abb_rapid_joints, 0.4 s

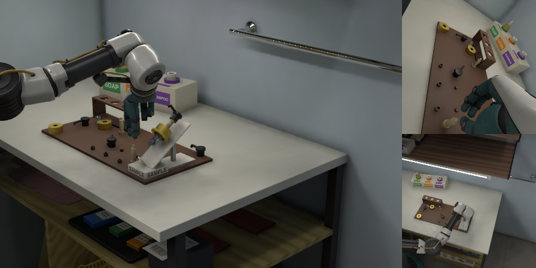R joints 28 62 74 93 -93 -68, 438 -528 891, 1 0 -100, 50 87 1, 5, tips 16 39 122, 23 59 124, 6 58 124, -10 40 65, -21 39 59. Torso joints 298. Base. Camera -538 -1737 1469, 66 66 -35, 71 -71 0
MoveAbsJ [27.9,62.1,74.4,92.8,-93.3,-68.3], vmax, fine, tool0;
g_MoveTo 4.9;
Set_thumb [15.5,38.9,122.5];
Set_index [22.9,59.4,124.5];
Set_middle [6.0,58.2,124.2];
Set_ring [-9.7,40.4,65.4];
Set_little [-21.0,39.3,59.0];
Set_torso [297.8];
Set_base [0.0,0.0,0.0];

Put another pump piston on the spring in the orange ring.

MoveAbsJ [26.9,61.8,73.6,92.8,-92.9,-70.2], vmax, fine, tool0;
g_MoveTo 11.5;
Set_thumb [14.8,33.6,124.5];
Set_index [23.7,60.3,125.0];
Set_middle [6.0,60.0,125.4];
Set_ring [-9.8,40.2,66.0];
Set_little [-21.0,39.2,59.7];
Set_base [-0.1,0.0,0.0];
